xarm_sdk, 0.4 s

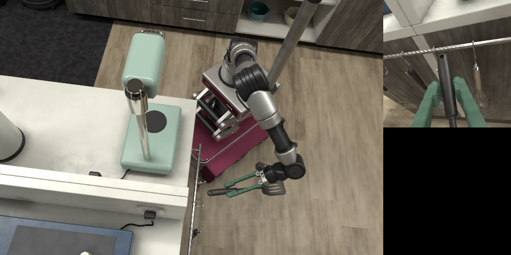R 475 429 275, 74 -35 -57, -50 -86 -12, 20. Camera 844 520 1412, -33 -31 -89, -78 63 7
arm.set_servo_cartesian([475.5, 428.6, 274.7, -168.0, -54.2, -39.7])
arm.set_gripper_position(176)

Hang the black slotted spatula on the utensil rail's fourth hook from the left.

arm.set_servo_cartesian([474.6, 428.9, 243.9, -168.0, -54.0, -39.7])
arm.set_gripper_position(0)
